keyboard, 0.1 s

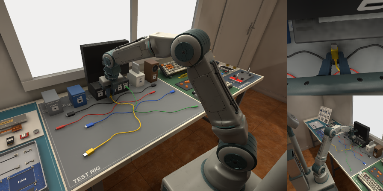R -159 462 717, -15 97 20, 79 0 62, 15. Camera 505, 2 54 84, 100 -4 0

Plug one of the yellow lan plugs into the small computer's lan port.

> f5 k2 l2 x15
